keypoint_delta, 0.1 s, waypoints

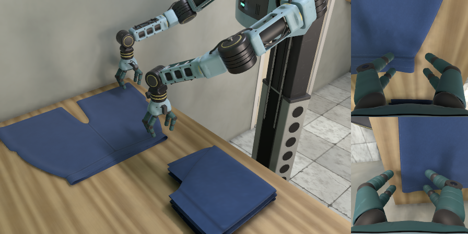R -228 747 1398, 0 100 0, -83 0 -56, 62, tips 19 -39 131, 19 39 131, -19 39 131, -19 -39 131. L -67 743 1019, 0 100 0, 85 0 53, 61, tips 19 39 131, 19 -39 131, -19 -39 131, -19 39 131. Base. Camera 778, -1 56 83, 100 1 0

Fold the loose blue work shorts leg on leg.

R500514501502500502495500498t500500500i500500500m500500500r500500500 L498518500498501498504501505t500500500i500500500m500500500r500500500 B500500500
